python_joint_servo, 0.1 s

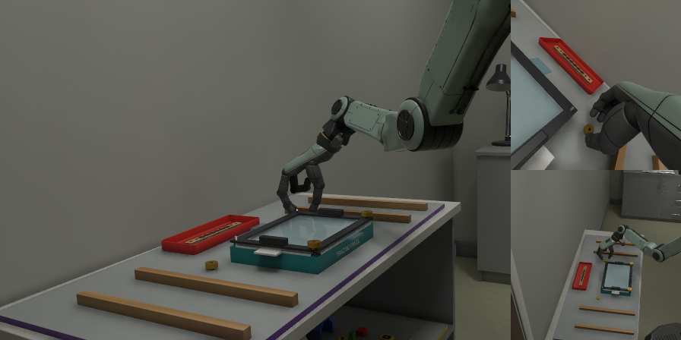R joints 61 33 65 30 -76 -55, 487 -524 58, 0 0 -100, 99 -13 0, 33, tips 19 30 148, 31 82 149, 8 82 150, -13 48 80. Torso joints 665. Base. Camera 274 880 370, 23 -96 -15, -97 -22 -6
arm.servo_j([1.066, 0.569, 1.141, 0.519, -1.323, -0.969])
arm.gripper.move(0.033)
arm.move_thumb(0.019, 0.030, 0.148)
arm.move_index(0.031, 0.082, 0.149)
arm.move_middle(0.008, 0.082, 0.150)
arm.move_ring(-0.013, 0.048, 0.080)
torso.move(0.665)
base.move(0.000, 0.000, 0.000)

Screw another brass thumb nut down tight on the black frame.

arm.servo_j([1.066, 0.571, 1.129, 0.520, -1.314, -0.974])
arm.move_middle(0.009, 0.081, 0.150)
